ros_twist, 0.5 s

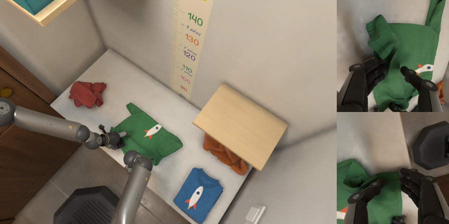R 535 -103 19, -2 1 -100, -98 21 3, 33, tips 0 -26 144, 23 25 146, 0 25 146, -23 25 147. L 595 53 30, 45 -15 -88, 84 -27 47, 32, tips 0 27 145, 23 -22 146, 0 -23 146, -23 -24 146. Base. Camera 523 -301 1176, 28 21 -94, 62 -79 1

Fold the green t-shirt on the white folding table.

right_twist: {linear: {x: 0.007, y: -0.001, z: 0.000}, angular: {x: 0.00, y: 0.00, z: 0.00}}
right_gripper: {position: 0.014}
right_thumb: {thumb_x: 0.000, thumb_y: 0.027, thumb_z: -0.008}
right_index: {index_x: 0.000, index_y: -0.014, index_z: -0.002}
right_middle: {middle_x: 0.000, middle_y: -0.013, middle_z: -0.002}
right_ring: {ring_x: 0.000, ring_y: -0.015, ring_z: -0.002}
left_twist: {linear: {x: 0.000, y: 0.000, z: 0.000}, angular: {x: 0.00, y: 0.00, z: 0.00}}
left_gripper: {position: 0.037}
left_thumb: {thumb_x: 0.000, thumb_y: 0.000, thumb_z: 0.000}
left_index: {index_x: 0.000, index_y: -0.007, index_z: 0.001}
left_middle: {middle_x: 0.000, middle_y: -0.005, middle_z: 0.000}
left_ring: {ring_x: 0.000, ring_y: -0.003, ring_z: 0.000}
cmd_vel: {linear: {x: 0.000, y: 0.000}, angular: {z: 0.000}}
